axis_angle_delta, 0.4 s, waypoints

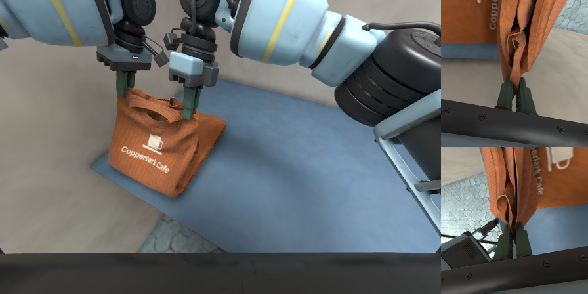R 493 75 1023, -31 25 -92, 84 -39 -38, 7. L 588 271 1023, -19 43 -88, -85 38 37, 8. Base. Head 0 52. Camera 206 0 1254, 62 0 -78, 0 -100 0

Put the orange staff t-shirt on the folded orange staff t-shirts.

right position: 5.1 -2.1 -3.6; rotation: 0.41 0.91 0.04 2.1; gripper: 0.6
left position: 5.0 -2.2 -3.5; rotation: 0.47 0.88 0.01 2.6; gripper: 0.4
base: 0.0 0.0 0.0
head: -0.1 -0.1
